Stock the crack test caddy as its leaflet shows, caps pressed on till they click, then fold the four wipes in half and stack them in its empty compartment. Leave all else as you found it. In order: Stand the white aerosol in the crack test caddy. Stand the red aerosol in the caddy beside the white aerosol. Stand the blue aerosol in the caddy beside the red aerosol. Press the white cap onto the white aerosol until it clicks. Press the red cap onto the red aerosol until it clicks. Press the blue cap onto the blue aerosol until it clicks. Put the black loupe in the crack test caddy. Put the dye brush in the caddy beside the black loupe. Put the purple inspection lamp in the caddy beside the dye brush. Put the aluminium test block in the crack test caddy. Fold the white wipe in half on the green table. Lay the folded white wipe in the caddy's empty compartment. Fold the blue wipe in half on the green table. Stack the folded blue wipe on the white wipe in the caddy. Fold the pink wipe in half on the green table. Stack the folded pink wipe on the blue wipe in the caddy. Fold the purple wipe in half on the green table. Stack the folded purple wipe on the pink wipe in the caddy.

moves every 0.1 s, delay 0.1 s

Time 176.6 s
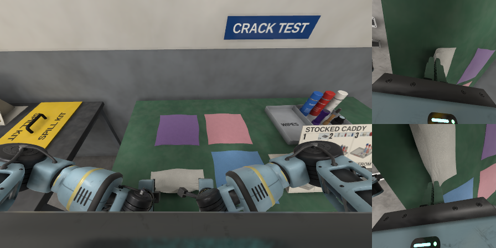C545 R515653304499587550499450587003e587584299 L465652303500587550498450587003e393579293 E500546

R500505494 L501505494
hold
hold
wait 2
R500500499500500500511 L500499498500500500511
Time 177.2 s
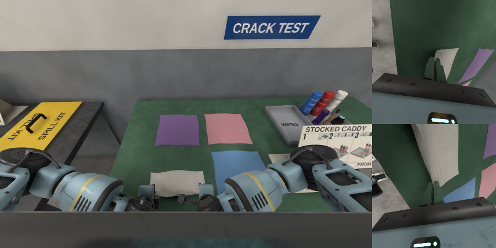C545 R515655302499585552499448585003e586587298 L465654301500585552498448585003e394582292 E500546

R500499497500500500524 L500499497500500500524
R500498495 L500499496
R500497495500500500506 L500498496500500500506
R500495494 L500495494
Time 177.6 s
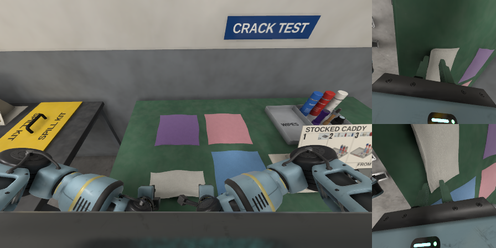C545 R515655301499585552499448585027e586587297 L465654300500585552498448585027e394583292 E500546

R501491493500500500507 L500491493500500501507
R502485490 L501485490
R505481489e499489507 L504481490500499500500e505497505
R515482493496500500500e513480507 L507484493499495498500
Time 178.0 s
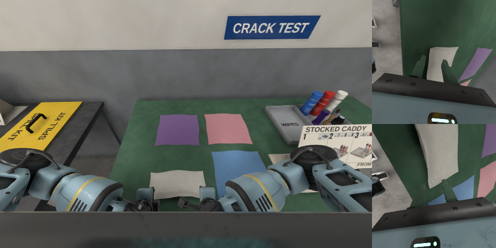C545 R516651297499585552499448585040e586587298 L465650297499585552499448585040e395583292 E500546

R527485499491500500500 L509491498498491497506
R540487505487500499500 L513495502496487496500
R548487508486500499500 L517496506495484496500
R551486509485500500500 L519496507495482496500
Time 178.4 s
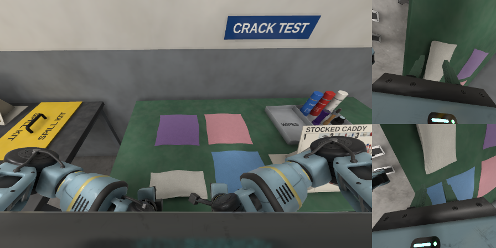C545 R527643296500591542499458591040e598576298 L469645295497587549486451586046e399584293 E500546

R550486509485500500500 L519497507496483495505
R549486509485500500500e546461468 L519497507496483495500
R549486508485500499500 L519497507495483495503
R546487508486500499500 L519497507495483495500
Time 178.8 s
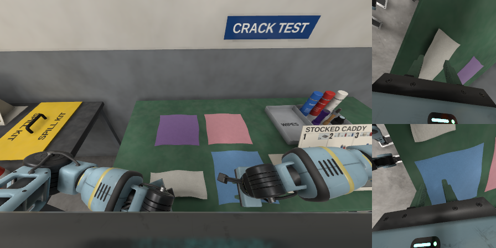C545 R548637300500598521499479598040e622559285 L477643298491591541460459582051e407589294 E500546

R540488507487500500500 L519497507496483495503e518506502
R529491505490500500500 L519497507496483495500e519504503
R519494503494500500500 L519496508495483495503e519500505
R509498501 L519497507495483495500e518496508
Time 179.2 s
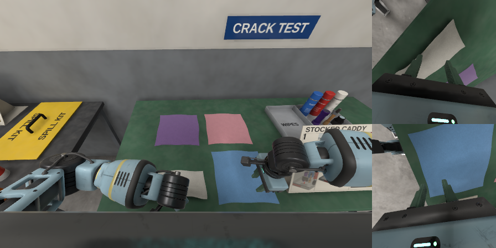C545 R565632303499600503499497600040e632551273 L485642301488594531437469571057e415592295 E500546

L520496508496483495503e518492510
L520497507496483495500e517491509
L520496508496483495503e516491508
L520496507495483495500e516497504
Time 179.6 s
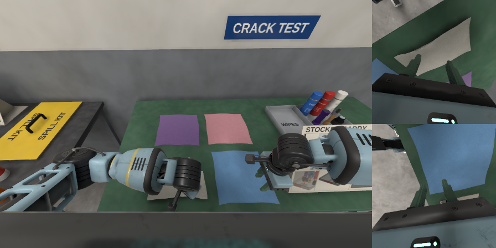C545 R568632303500600501499499600040e633550272 L494640304488597521419479554063e423590299 E500546

L521497507495483495503e516503500
L521497507496483495500
L520496507496483495503
L520496507496484495500
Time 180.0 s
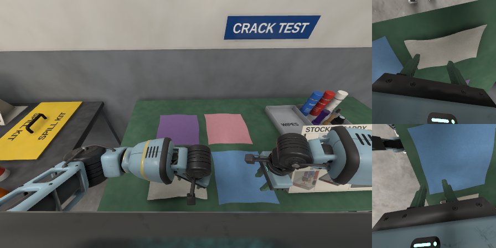C545 R568632303500600501499499600040e633550272 L503639308491599511406488533069e431590300 E500546

L521497507496484495503
L519497507496485495500
L517497506496486495500
L512498504497490497500
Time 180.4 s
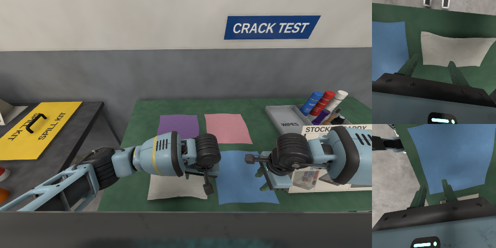C545 R568632303500600501499499600040e633550272 L512637311497600503401496510075e437592298 E500546

L507499503499494498500
L504499502500497499500
hold
hold
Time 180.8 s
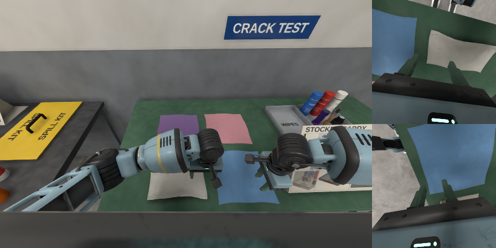C545 R568632303500600501499499600040e633550272 L516636312500600500400500498075e440592298 E500546

hold
L499507500
L499515499500499501494
L499524499500498502500
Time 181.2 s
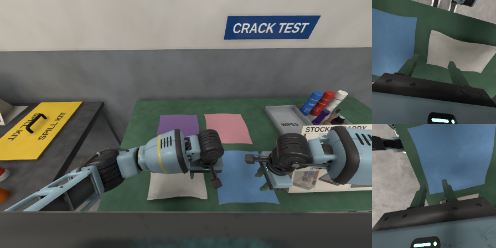C545 R568632303500600501499499600040e633550272 L516637312500600500400500498075e440593298 E500546

L500529499500498502495
L499530498e502507495
L499526499500499501500
L499519500500499501500
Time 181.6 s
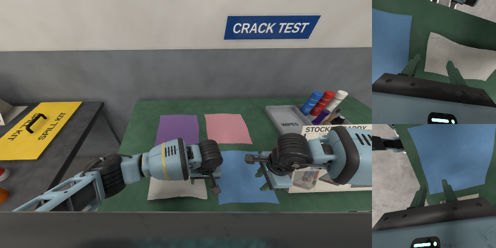C545 R568632303500600501499499600040e633550272 L515650312497600500400497496066e441596295 E500546

L500513499
L500510500
L500509500
L500508500
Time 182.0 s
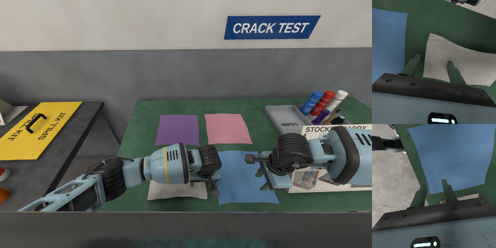C545 R568632303500600501499499600040e633550272 L515656312496600500400496495066e442598293 E500546

L500507499
L500505500
hold
hold
